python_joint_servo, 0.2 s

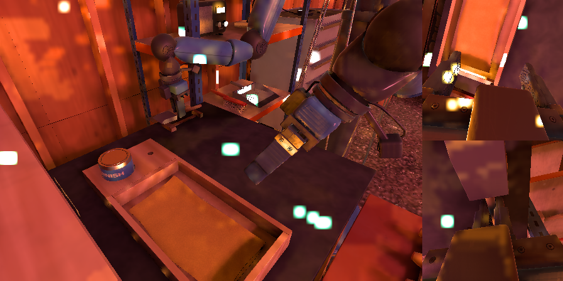R joints 17 15 87 -4 -110 -16, 476 -348 41, -15 -2 -99, -2 -100 2, 11. L joints -1 27 87 27 -94 -78, 649 105 175, 29 -46 -84, -96 -14 -26, 94. Torso joints 668. Base. Camera 923 248 416, -59 -59 -56, -70 72 -2
right.servo_j([0.291, 0.263, 1.521, -0.064, -1.922, -0.283])
right.gripper.move(0.011)
left.servo_j([-0.018, 0.473, 1.523, 0.469, -1.642, -1.353])
left.gripper.move(0.094)
torso.move(0.668)
base.move(0.000, 0.000, 0.000)

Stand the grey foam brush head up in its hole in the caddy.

right.servo_j([0.281, 0.225, 1.659, -0.061, -1.910, -0.264])
right.gripper.move(0.000)
